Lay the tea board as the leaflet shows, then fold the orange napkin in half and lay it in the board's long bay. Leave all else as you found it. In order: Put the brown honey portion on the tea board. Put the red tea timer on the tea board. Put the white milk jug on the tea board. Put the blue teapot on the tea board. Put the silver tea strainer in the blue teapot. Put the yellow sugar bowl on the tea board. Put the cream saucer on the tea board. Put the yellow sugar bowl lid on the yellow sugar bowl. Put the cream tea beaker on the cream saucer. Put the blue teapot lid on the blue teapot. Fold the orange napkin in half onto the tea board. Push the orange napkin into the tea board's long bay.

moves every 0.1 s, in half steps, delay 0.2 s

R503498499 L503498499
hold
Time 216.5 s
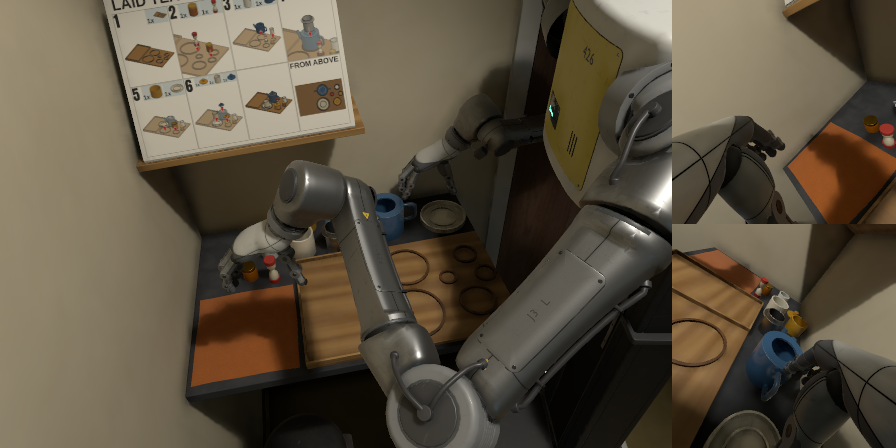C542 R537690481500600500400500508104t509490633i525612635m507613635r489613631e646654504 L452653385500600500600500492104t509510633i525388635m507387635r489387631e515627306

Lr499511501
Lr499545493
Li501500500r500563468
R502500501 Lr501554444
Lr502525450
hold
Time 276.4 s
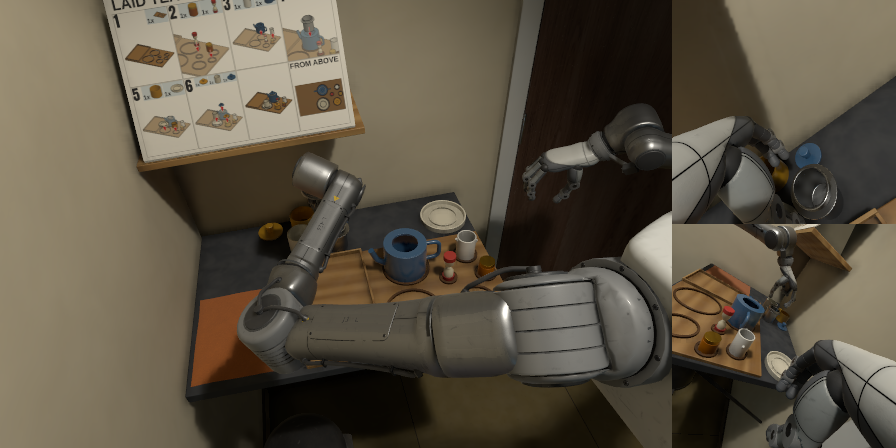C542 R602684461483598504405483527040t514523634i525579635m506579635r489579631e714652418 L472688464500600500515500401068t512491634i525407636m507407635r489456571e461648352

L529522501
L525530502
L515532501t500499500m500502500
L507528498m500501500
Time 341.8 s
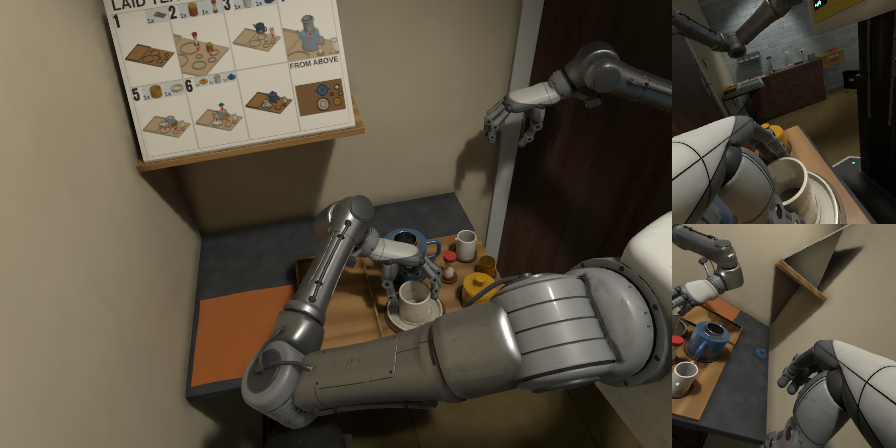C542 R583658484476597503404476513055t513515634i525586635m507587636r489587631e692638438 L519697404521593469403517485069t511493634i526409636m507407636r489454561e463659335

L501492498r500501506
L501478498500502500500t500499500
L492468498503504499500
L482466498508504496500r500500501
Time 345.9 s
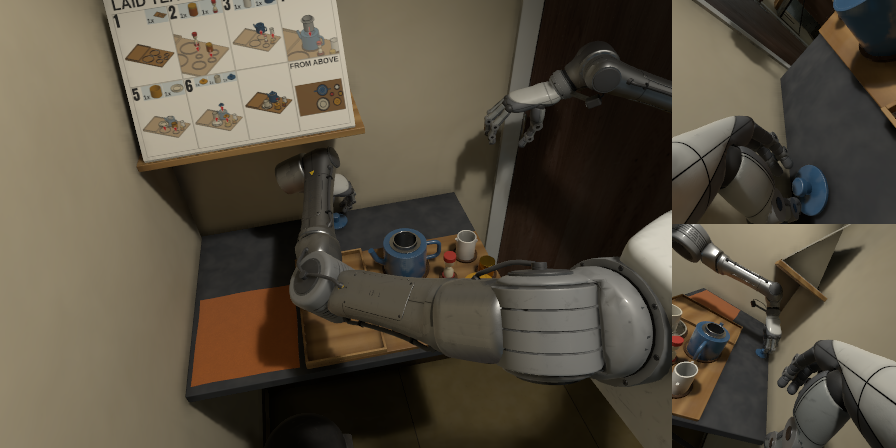C542 R583658484476597503404476513055t513515634i525586635m507587636r489587631e692638438 L476704486484594530412500452035t514475634i526424635m507424635r489457572e480654376

Lt500499500m500501500
Lt500501500m500499500
L501498498t500497500i500501500m500501500
Lt500500501i500500501m500501500
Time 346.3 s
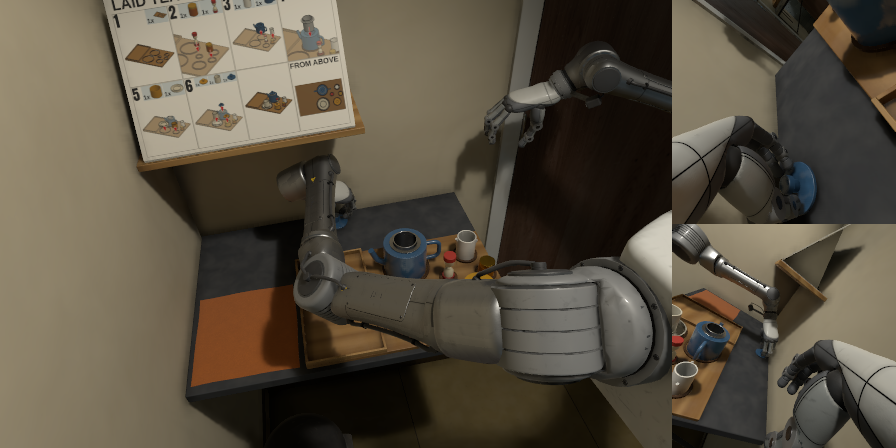C542 R583658484476597503404475513055t513515634i525586635m507587636r489587631e692638438 L476708486483594530412500452031t515472634i526425635m507425635r489457571e480655376

Lt501496500i500503500m500504500
Lt501496500i500505500m500504500
Lt501495500i500506500m500504501
Lt501496500i500505500m500504500
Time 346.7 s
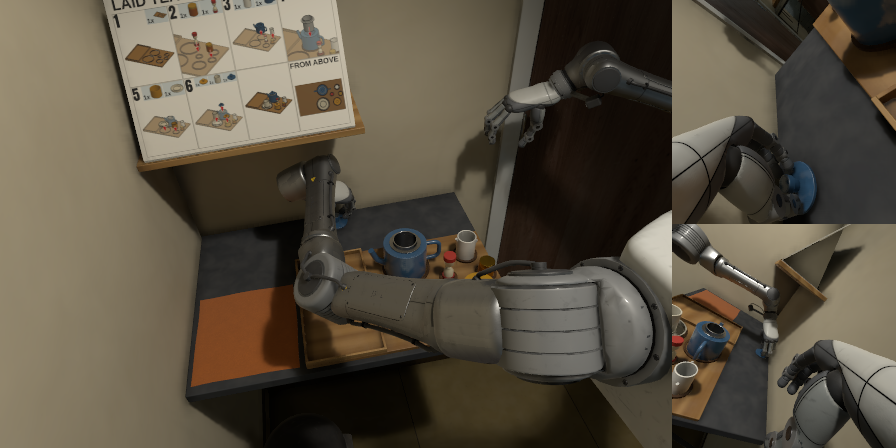C542 R583658484476597503404476513055t513515634i525586635m507587636r489587631e692638438 L476708486483594530412500452025t515469634i526428635m507428635r489457571e480655376

Lt501496500i500505500m500505500
Lt501496500i500505500m500505500
Lt500501500i500505500m500502500
Lt500496499i499501499m500501499
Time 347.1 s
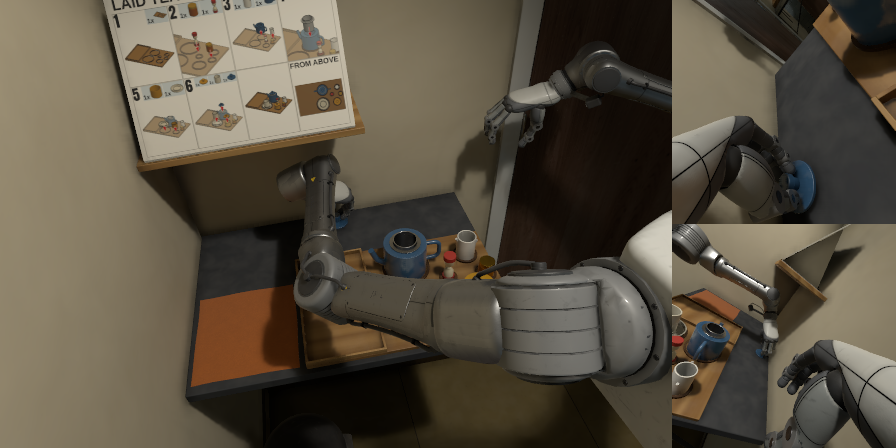C542 R583658484476597503404476513055t513515634i525586635m507587636r489587631e692638438 L476708486483594530412500452017t516466635i526433636m507433636r489457571e480655376

Lt501491497i499502498m500503498r500500498
Lt501488496i499502498r500500497
Lt501492498r500500497
Lt500493498i499504499r500500497
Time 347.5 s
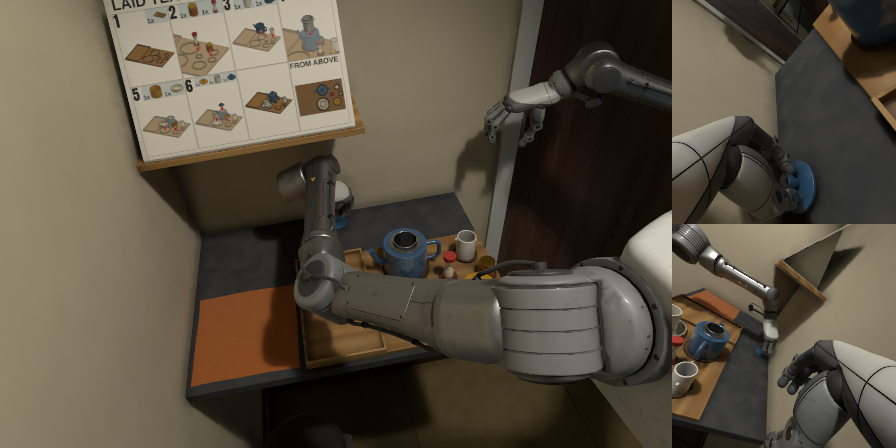C542 R583658484476597503404476513055t513515634i525586635m507587636r489587631e692638438 L476708486483594530412500452015t516464634i526433635m507433635r489457569e480655376

Lt500493498i499505499m499504498r500500497
Lt500493498r500500497
Lt500492498r500499497
Lt500492498r500499497
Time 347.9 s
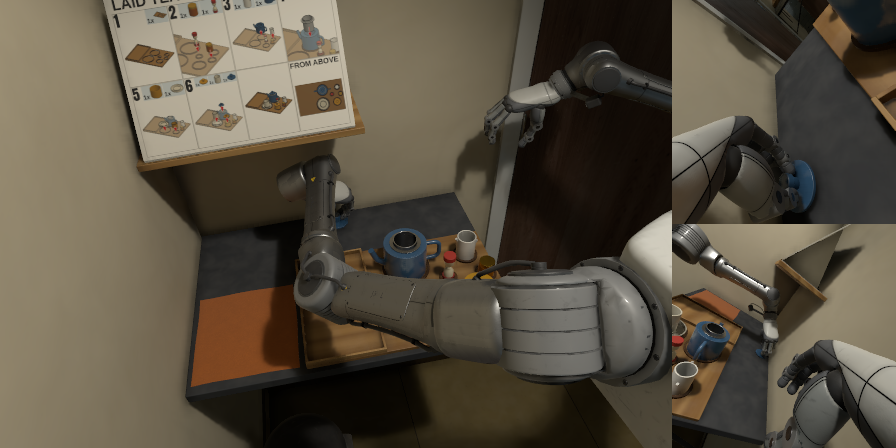C542 R583658484476597503404475513055t513515634i525586635m507587636r489587631e692638438 L476708486483594530412500452015t516465634i525433635m506433635r489457565e480655376

Lt500492498r500499497
L501496496t500492498
Lt500491498r500499498
L501496496t500491498
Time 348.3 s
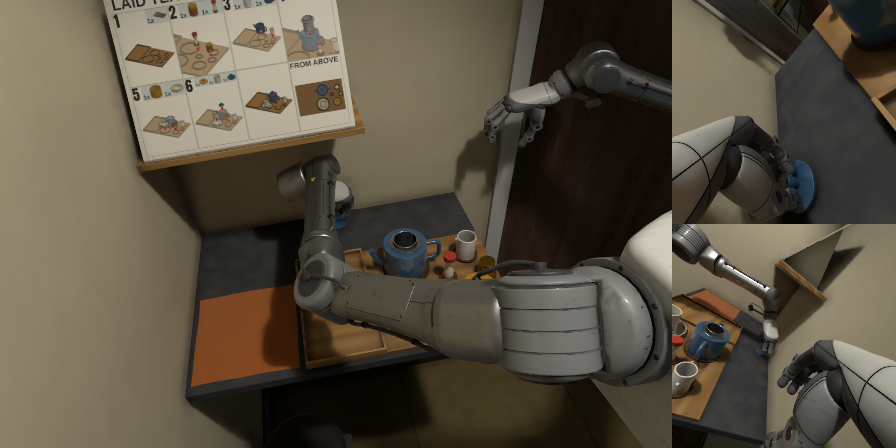C542 R583658484476597503404475513055t513515634i525586635m507587636r489587631e692638438 L476708486483594530412500452015t516465634i525434635m506434635r489455562e480655376

Lt500491498r500498499
Lt500492497
Lt500492497
L501488496t500492497
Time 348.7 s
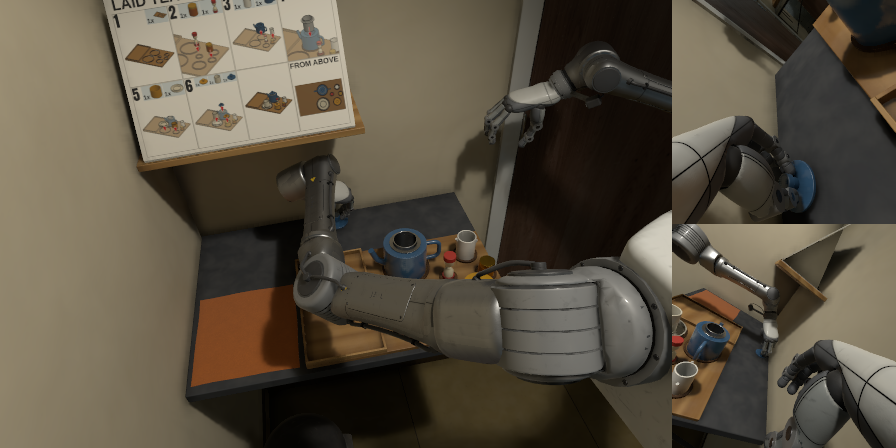C542 R583658484476597503404476513055t513515634i525586635m507587636r489587631e692638438 L476708485483594530412500452015t516464634i525433635m506433635r489453560e480655376

L501472496t499492498
L504456495503500499500t499492498
L508446494505500497500t499492498
L514450488509500497500t499491498m500503499
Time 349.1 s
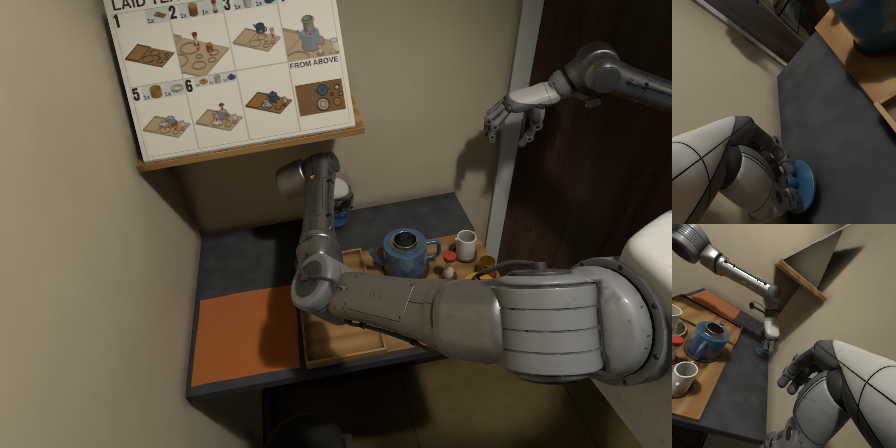C542 R583658484476597503404475513055t513515634i525586635m507587636r489587631e692638438 L476703485484594531412500452015t516465634i525434635m506434635r489453560e478654375

L523462480516502497500t499491498
L530468472520502496500t499490497i499505499m500504499
L538464466523502495500t499489497
L550458457520504496500t499489497m500505499
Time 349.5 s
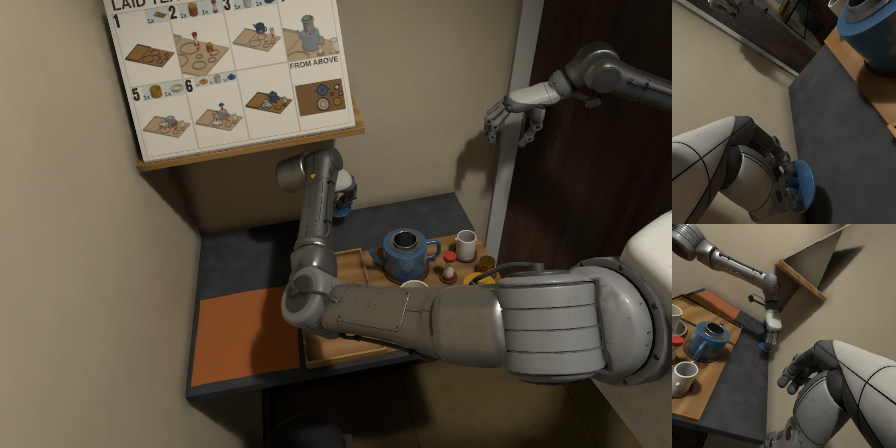C542 R583658484476597503404475513055t513515634i525586635m507587636r489587631e692638438 L480694482486590541412507453015t516464634i525433635m506433635r489453560e474657366

L557446449513508498500t499490497i499506498
L562444440504512501500t499490497
L560450431497514503500t499490497m500505498
L560458425491516503500t499489497
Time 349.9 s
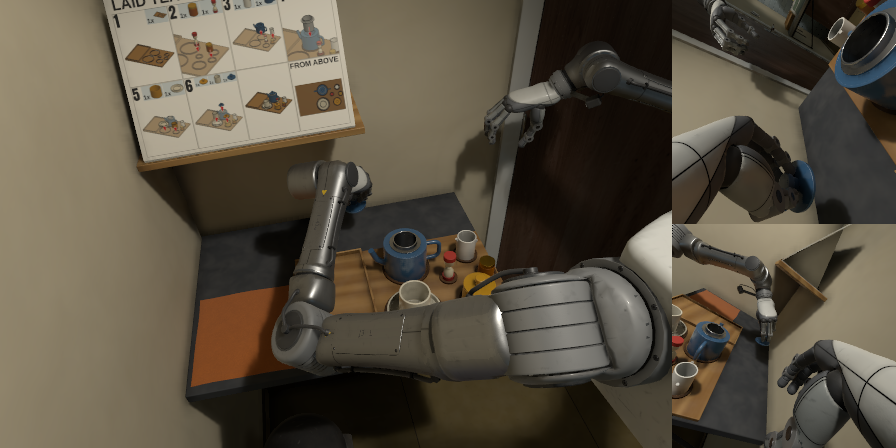C542 R583658484476597503404475513055t513515634i525586635m507587636r489587631e692638438 L492683472489586550410512459014t516464634i525434635m506434635r489453560e470661354

L559468420484518503500t499489497
L560476419482520505500t499489497
L563484417480522504500t498489497
L559492422482522505500t498489497
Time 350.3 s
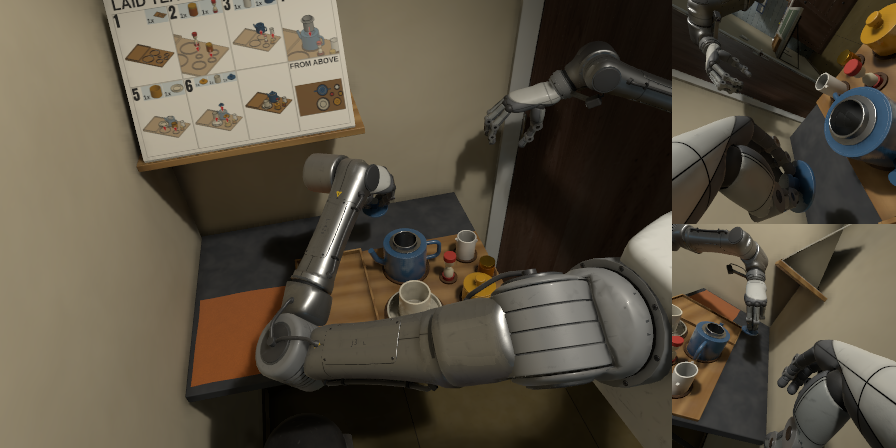C542 R583658484476597503404475513055t513515634i525586635m507587636r489587631e692638438 L505676455491589544405506470014t516464634i525434635m506434635r489453560e465658348

L551498434484520503500t498489497
L536504453489516501500t498489496
L522510471492510499500t498489496
L511510487t498489497
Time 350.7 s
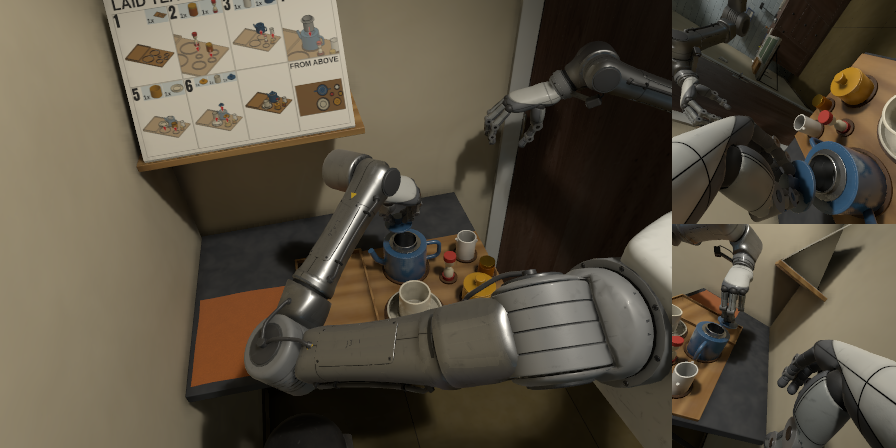C542 R583658484476597503404475513055t513515634i525586635m507587636r489587631e692638438 L516675441494593536401500483014t516464634i525434635m506434635r489453560e463655345

L504504495498502499500t498489497
Lt498489497i500505499
Lt498489497
Lt498489497
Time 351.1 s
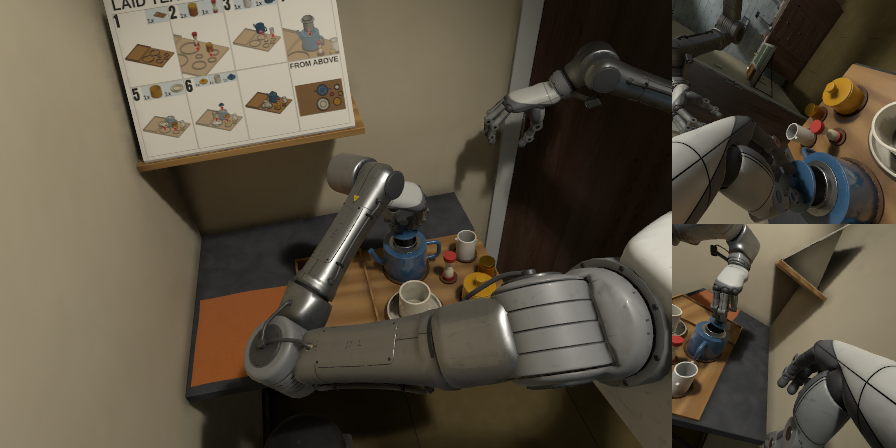C542 R583658484476597503404476513055t513515634i525586635m507587636r489587631e692638438 L517677439495594534401500485015t516465634i525434635m506434635r489453560e463656345

Lt498489496
Lt498489496
L501500498t497489497
Lt497489497
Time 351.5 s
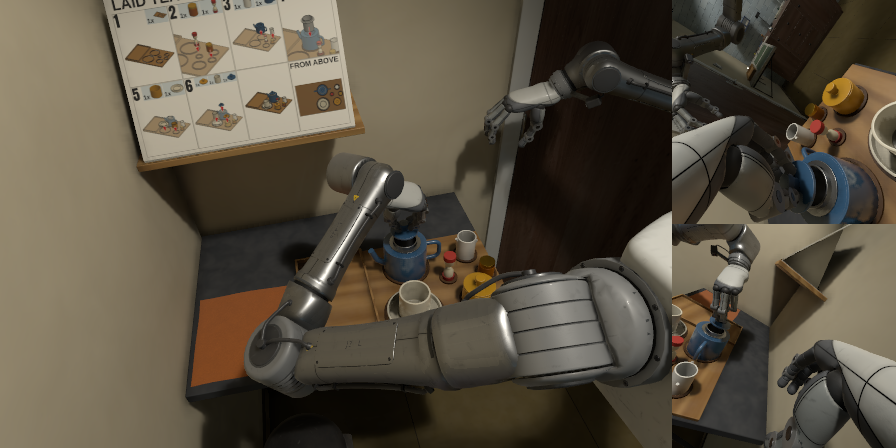C542 R583658484476597503404476513055t513515634i525586635m507587636r489587631e692638438 L517677439495594534401500485014t516464634i526434636m506434635r489453560e463656345

Lt497489497
Lt497489497
Lt497489497
Lt497489497
L502502494t497489497
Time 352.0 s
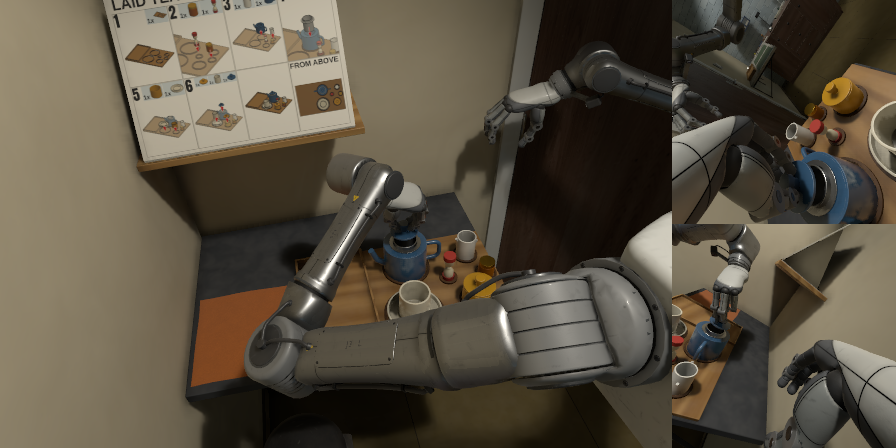C542 R583658484476597503404476513055t513515634i525586635m507587636r489587631e692638438 L517677439495594534401500485014t516464634i526434636m506434635r489453560e463656345

L502506492t497489496
L502512492t497489496
L504518495t497489496
L503520497t497490497
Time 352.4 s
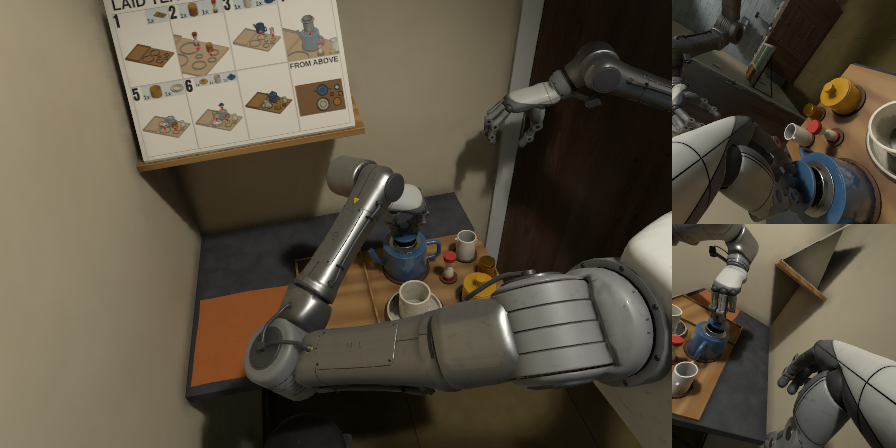C542 R583658484476597503404476513055t513515634i525586635m507587636r489587631e692638438 L517679438495594534401500485014t516464634i526434636m506434635r489453560e463657344

L501516498t497490497
L501508498t497490497
Lt497489497
Lt497489497
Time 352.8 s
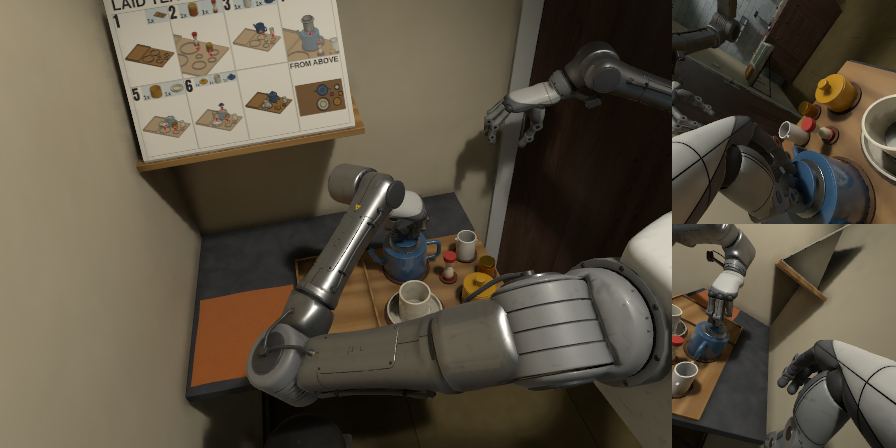C542 R583658484476597503404476513055t513515634i525586635m507587636r489587631e692638438 L517683438496594534401501485014t516464634i526434636m506434635r489453560e464658343

Lt497489497
Lt498492498i499504499m500503499
Lt499497499i500501499m500501499
Lt500501500i500499500m500499500
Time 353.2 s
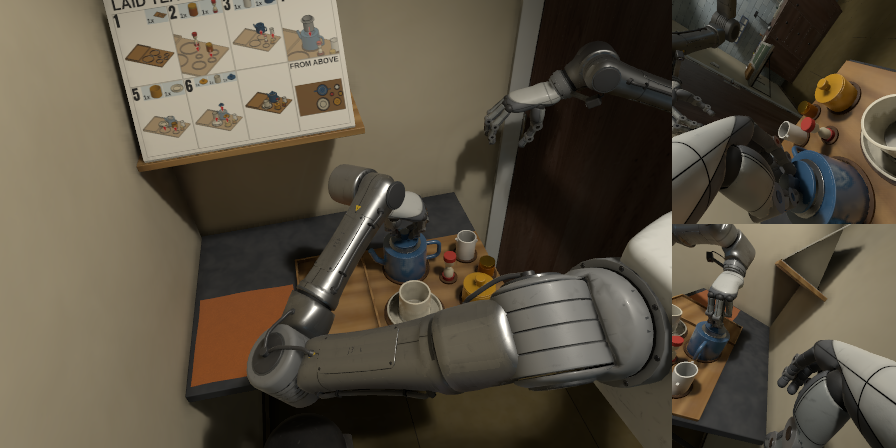C542 R583658484476597503404476513055t513515634i525586635m507587636r489587631e692638438 L517683438495594534401500485015t516465634i526434636m506434635r489453560e464658343

hold
Lt500501500i500499500m500499500
Li500499500m500499500
Lt500503500i500497500m500497500
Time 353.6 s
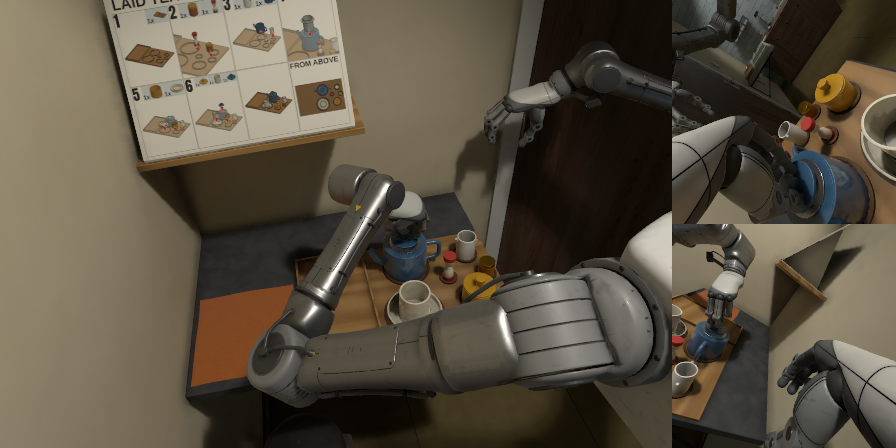C542 R583658484476597503404476513055t513515634i525586635m507587636r489587631e692638438 L517683438495594534401500485018t516466634i526433636m506432635r489453560e464658343

Lt499505500i500494500m500495500r500501503
Lr500501506
Li499497500
Lr500501506
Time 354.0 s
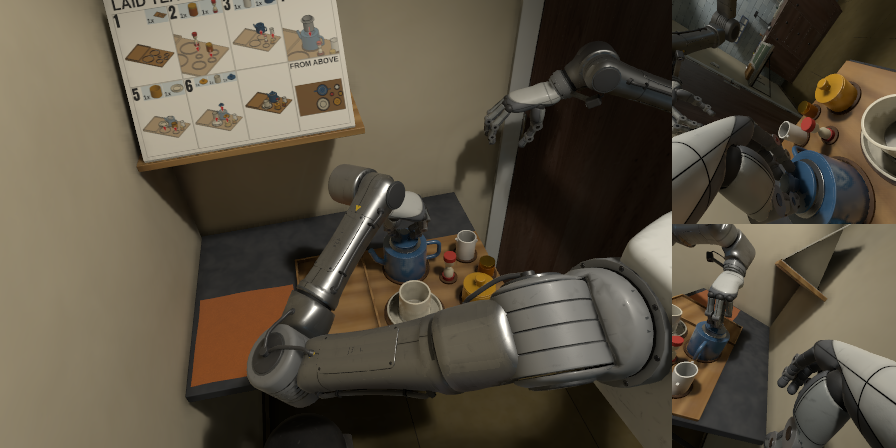C542 R583658484476597503404476513055t513515634i525586635m507587636r489587631e692638438 L517683438495594534401500485027t515471634i526427635m506428635r489454563e464658343

Lr500502505
R503498497500502500500 L503496499r500502504
R510502495500508500500 L503482499
R520506492502516501500 L503466499
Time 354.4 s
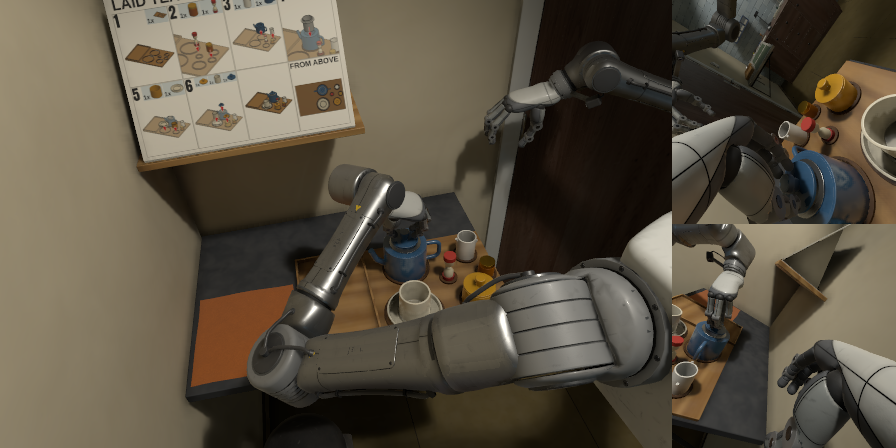C542 R583658484476597503404476513055t513515634i525586635m507587636r489587631e692638438 L517683438495594534401500485028t515471634i525427635m506427635r489456570e464658343

R529510488502524501500 L506454500500494500500r500500501
R537512485500532500500 L513452506498488499500
R540514481500536500500 L519466513494480498500
R542514482500538500500 L525484519492472498500
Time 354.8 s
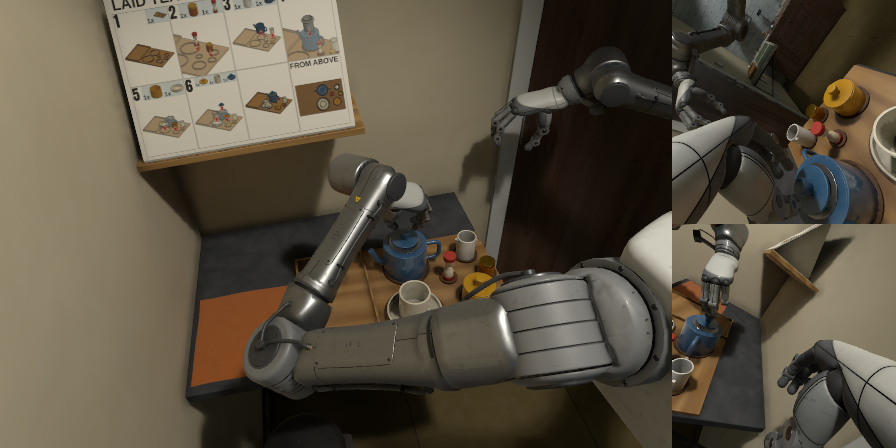C542 R588660482477597508408476530055t513515634i525586635m507587636r489587631e699641433 L518674439494594533402501481029t515471634i525427635m506427635r489457571e463655346

R541516484500538500500 L529492522495466496500
R539516483500538500500 L531494523496466494500
R540514481500538500500 L531494523496466494500
R540514481500538500500 L531494523496464494500
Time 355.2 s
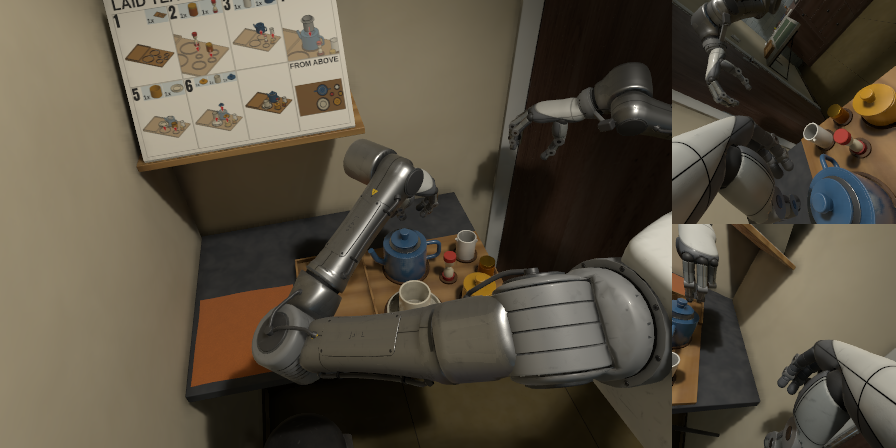C542 R597664479479597514420475555055t513515634i525586635m507587636r489587631e705648426 L524672444490596526409502459029t515471634i525427635m506427635r489456571e467657352

R537516483501536498500 L531496523496464494500
R535516484501534498500 L531496523496466494500
R527512488499526497500 L528494524496466494500
R520506492498518499500 L528494524496466492500
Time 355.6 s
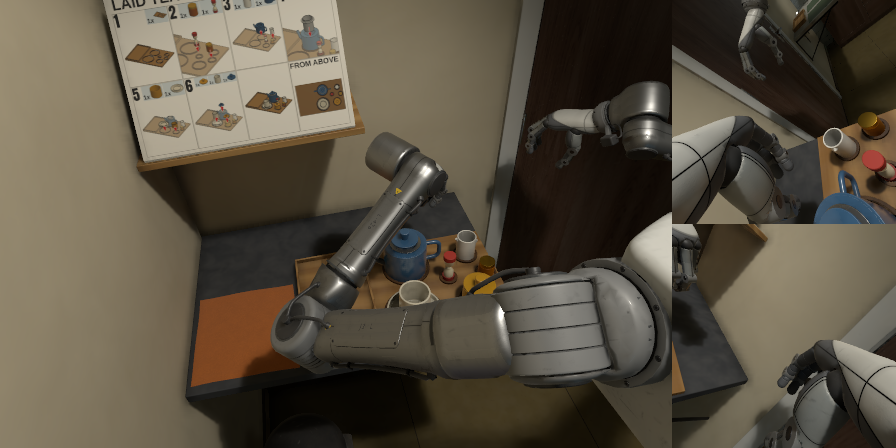C542 R606667476484597519438475575055t513515634i525586635m507587636r489587631e708656419 L530671449488597519423503436029t515471634i525427635m506427635r489456571e473661359

R510502495500510500500 L529496522498466493500
L529496522498466493500
L529494522498466493500
L529494522498466493500
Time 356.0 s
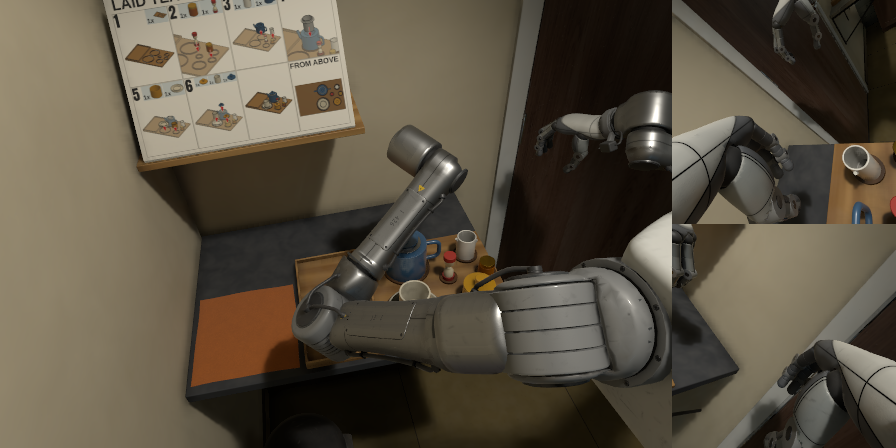C542 R609668475485597520445475580055t513515634i525586635m507587636r489587631e708658418 L536671454490599513443505418029t515471634i525427635m506427635r489456571e481665367

L527494521500464494500
L527496519500466494500
L529496520501466492500
L529494522501466492500
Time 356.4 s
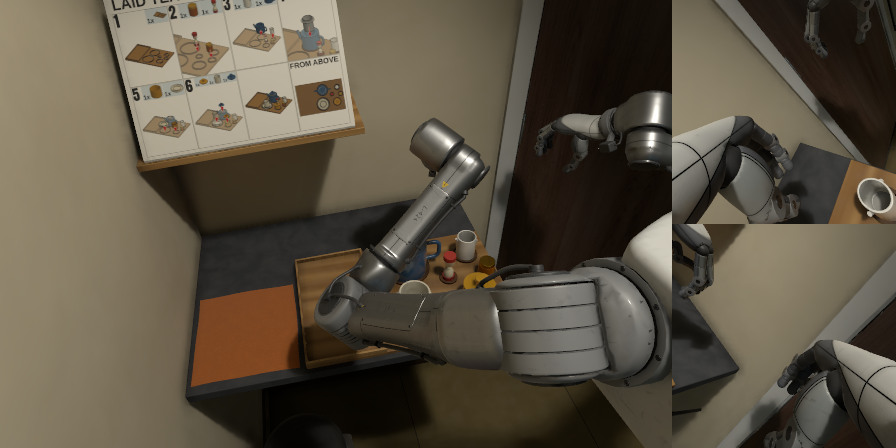C542 R609668475486597520445475580055t513515634i525586635m507587636r489587631e708658418 L543670459492599509467506406029t515471634i525427635m506427635r489456571e490668374

L527494521502466492500
L525496521502466492500
L525496519502466494500
L526496517502470494500
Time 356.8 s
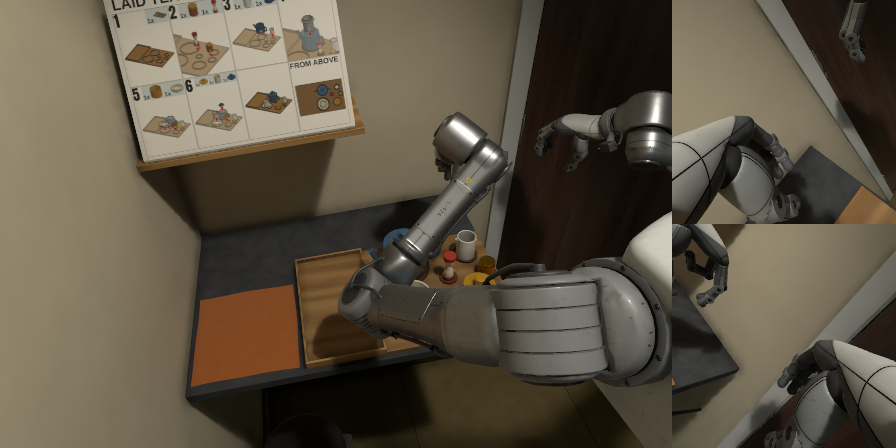C542 R609668475486597520445475580055t513515634i525586635m507587636r489587631e708658418 L549669465497600508493508401029t515471634i525427635m506427635r489456571e500670380

L519496513504476495500
L512496508503484497500
L505498504501492498500
hold
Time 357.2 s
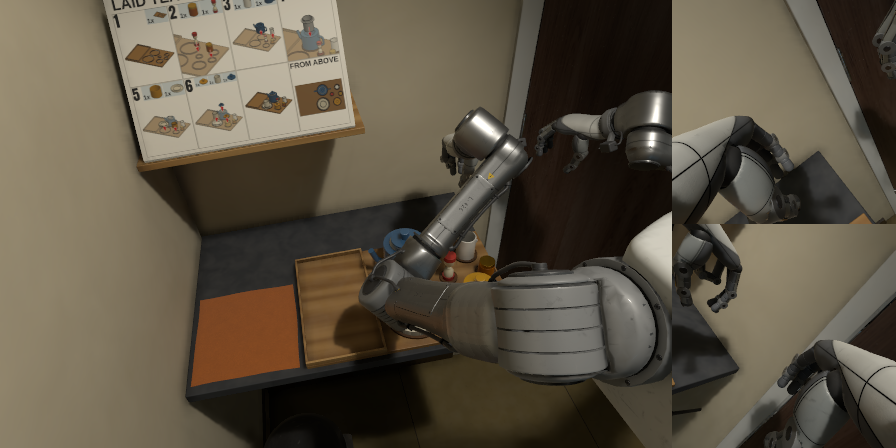C542 R609668476486597520445475580055t513515634i525586635m507587636r489587631e708658418 L553669468499600509512510401029t515471634i525427635m506427635r489456571e508671384

hold
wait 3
R497498497 L497498495
hold
hold
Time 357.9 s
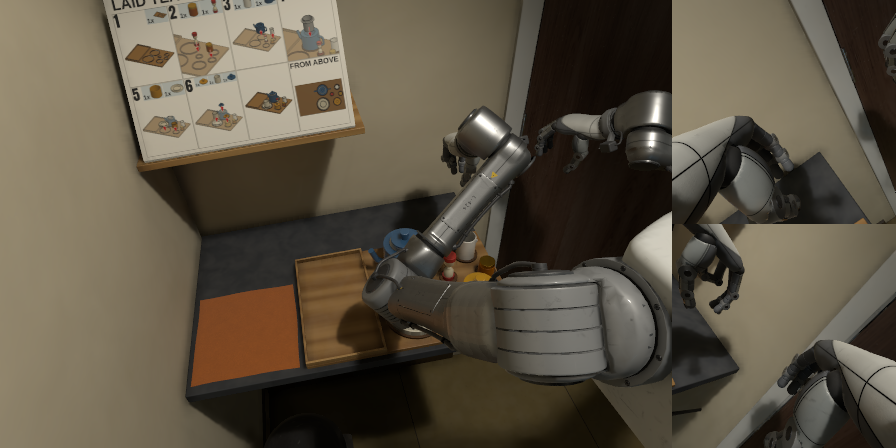C542 R609668475486597520445475580055t513515634i525586635m507587636r489587631e708658418 L554669469499600509513509401029t515471634i525427635m506427635r489456571e508671385

hold
B500500502
B500500508
B500499517
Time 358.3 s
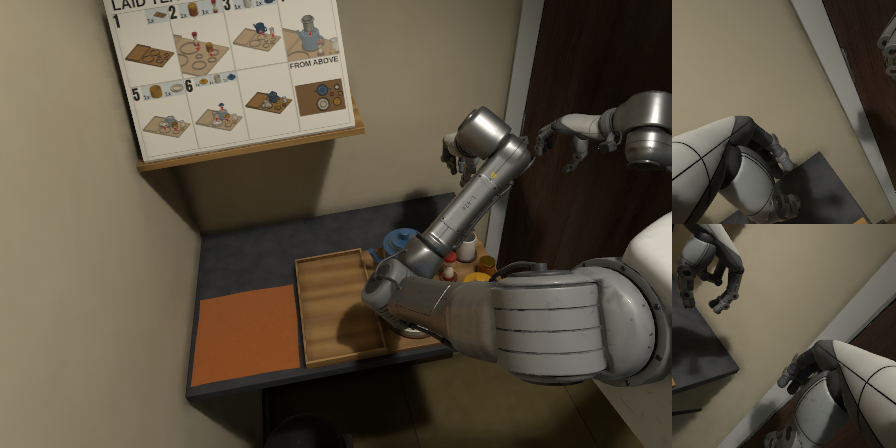C542 R608668475486597520445475580055t513515634i525586635m507587636r489587631e707658418 L553669468499600509513509401029t515471634i525427635m506427635r489456571e508671384

B500497527
B500496536
B501496544
L499498497 B501496552
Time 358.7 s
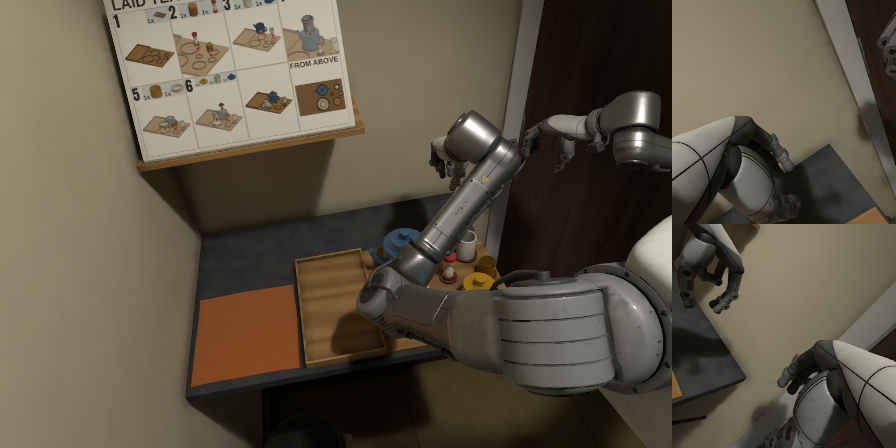C542 R597668475484597519439475575055t513515634i525586635m507587636r489587631e700658426 L543669464498600509520509403029t515471634i525427635m506427635r489456571e504671377

B501495560
B501494566
R499498496 B501494571
B501493574
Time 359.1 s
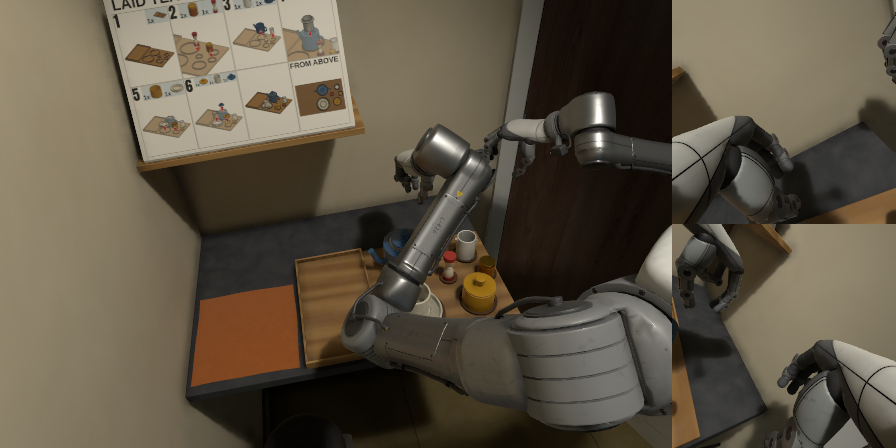C542 R571668472481597516427475563055t513515634i525586635m507587636r489587631e681658442 L519669452497600509537509408029t515471634i525427635m506427635r489456571e497671359

B501493578
B501493580
B501493581
B501493580
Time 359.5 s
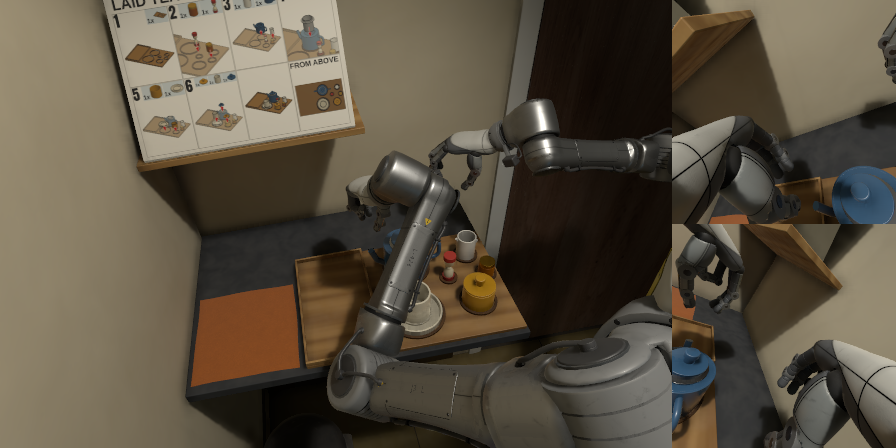C542 R538668461478597511414475545055t513515634i525586635m507587636r489587631e653658457 L493669429495600508558509419029t515471634i525427635m506427635r489456571e493671334

B501493579
B501493577
B501493574
B501494569
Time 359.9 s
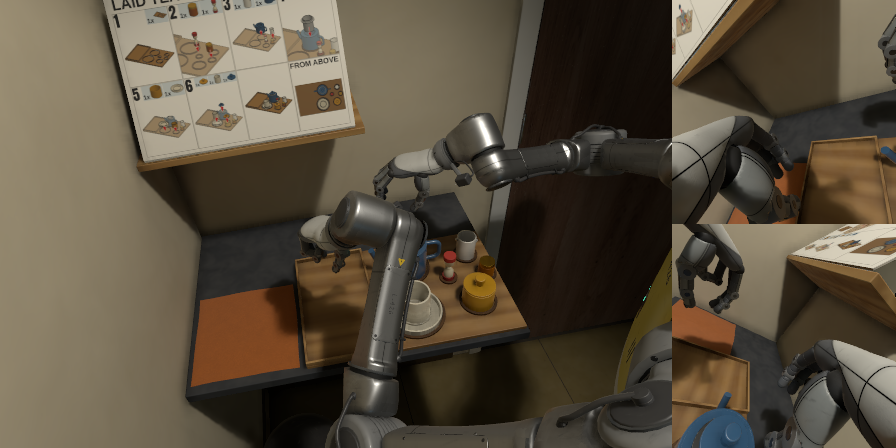C542 R508668442476597505406476523055t513515634i525586635m507587636r489587631e620658466 L472669400493600506575509435029t515471634i525427635m506427635r489456571e494671308

B501495563
B501495556
B501495549
B501496541
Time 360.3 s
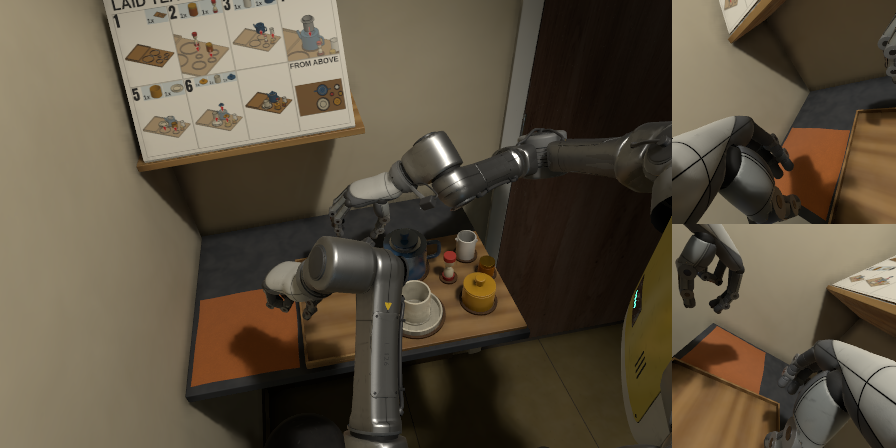C542 R486668420476597500403476502055t513515634i525586635m507587636r489587631e593658467 L459669371492600505587509452029t515471634i525427635m506427635r489456571e500671287

B500497533
B500498524
B500499515
hold
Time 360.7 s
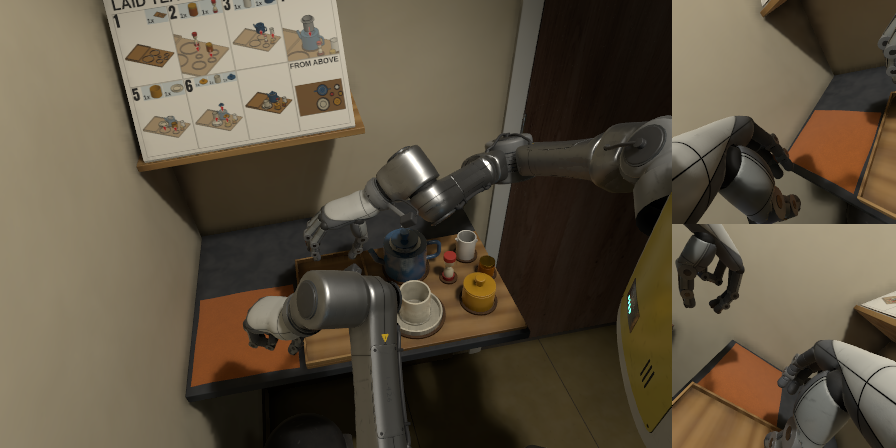C542 R479668410476597498403476494055t513515634i525586635m507587636r489587631e579658465 L456669359492600504591509460029t515471634i525427635m506427635r489456571e505671277

hold
B500500500
Lt500502500i500498500m500499500
Lt498511502i501487503m500492502r500501506
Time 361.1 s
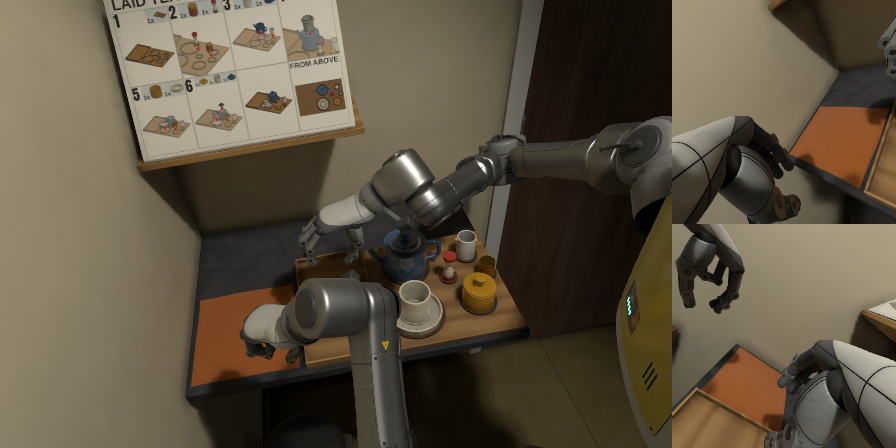C542 R478668408476597498403475493055t513515634i525586635m507587636r489587631e577658465 L456669357491600504592509461029t515471634i525427635m506427635r489456571e506671276

Lt496524502i500477502m500479502r499497530
Lt495532499i499468499m500468500r498466555
Lt496528497m500475500r497435551
Li499484497m500481498r500437527
